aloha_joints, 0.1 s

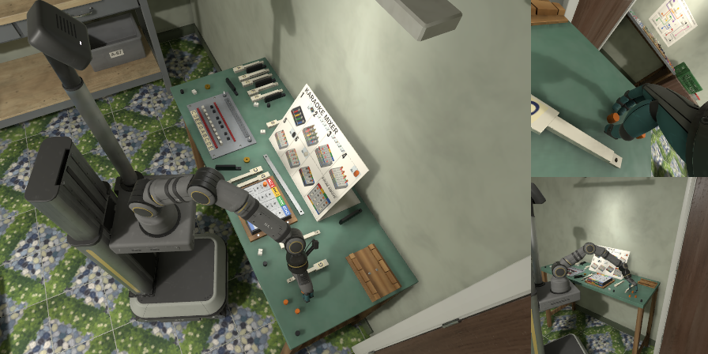R joints 12 48 -12 78 -36 38 82, 556 -268 17, 0 -1 -100, 26 -96 0, 27, tips 13 19 104, 20 59 105, 5 59 105. Torso joints 502. Base. Camera 401 -559 1247, 3 51 -86, 100 -5 1
[0.208, 0.831, -0.213, 1.370, -0.628, 0.668, 1.425, 0.34, 0.013, 0.019, 0.104, 0.020, 0.059, 0.105, 0.005, 0.059, 0.105, 0.502, 0.000, 0.000, 0.000]

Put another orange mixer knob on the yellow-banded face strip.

[0.206, 0.835, -0.215, 1.371, -0.629, 0.663, 1.429, 0.35, 0.013, 0.019, 0.104, 0.020, 0.059, 0.105, 0.006, 0.059, 0.105, 0.502, 0.000, 0.000, 0.000]
